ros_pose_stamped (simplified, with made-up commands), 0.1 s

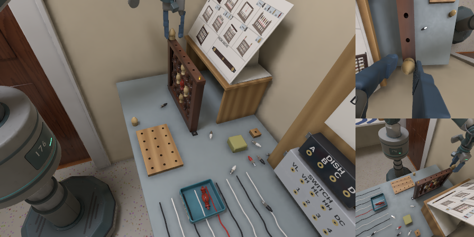R 613 412 294, 0 0 -100, -100 3 0, 40. Camera 591 -421 690, 6 67 -74, 100 -6 4
pose: {position: {x: 0.6133, y: 0.4123, z: 0.2938}, orientation: {x: 0.695, y: -0.719, z: -0.001, w: 0.003}}
gripper: {position: 0.0401}

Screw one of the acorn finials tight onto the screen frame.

pose: {position: {x: 0.6119, y: 0.4056, z: 0.2937}, orientation: {x: 0.806, y: -0.592, z: 0.000, w: 0.004}}
